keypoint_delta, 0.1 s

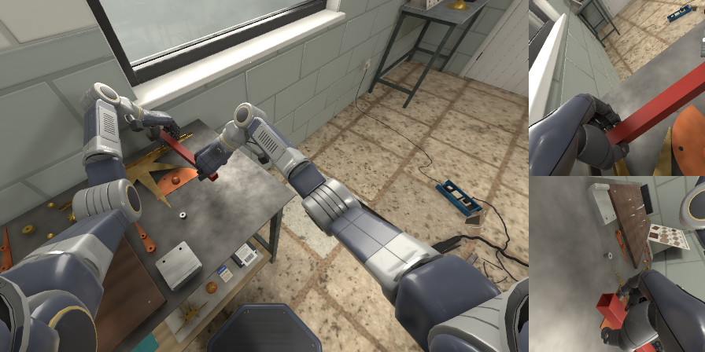R -177 551 432, -39 87 32, -64 0 -77, 29, tips 15 17 125, 15 77 125, 6 43 74, -10 40 66, -21 39 60. L -332 538 560, -1 100 0, -69 -1 -72, 19, tips 15 -30 124, 21 -64 126, 4 -63 125, -12 -62 122, -27 -61 109. Base. Head 0 53. Camera 622, 0 80 60, 100 0 0

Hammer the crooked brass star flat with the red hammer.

R500500500496500493505500506t500506500i500495500m500500500r500500500l500499500 L500497500511501511490501489t498468486i498520493m500509496r500504499l500503500 B500500500
